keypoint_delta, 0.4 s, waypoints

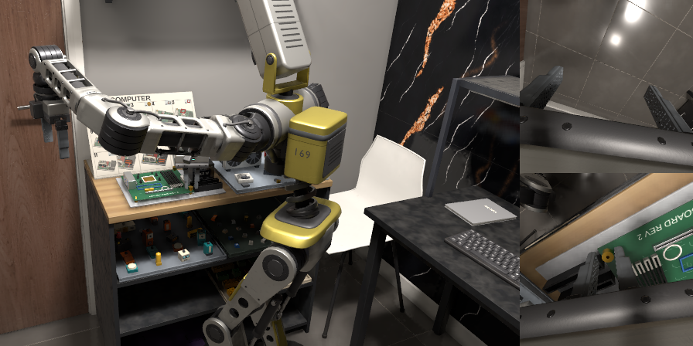R -182 752 1519, 0 100 0, -98 0 -19, 23. L -464 466 1108, 0 100 0, 61 0 -79, 110. Base. Camera 798, 3 41 91, 100 -7 0

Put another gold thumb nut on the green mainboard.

R499477500500501501500501501 B500500500
